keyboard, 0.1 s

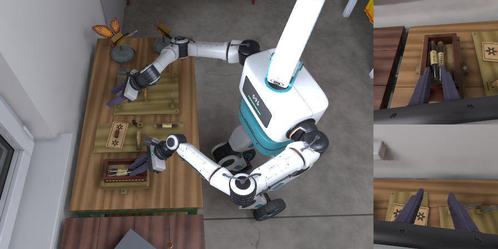R -306 1127 856, -70 71 9, 13 0 99, 57. L -203 1234 566, -70 70 -12, -16 0 99, 22. Base. Camera 1317, 1 84 54, 100 -2 0

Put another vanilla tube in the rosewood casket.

L> r2 z11
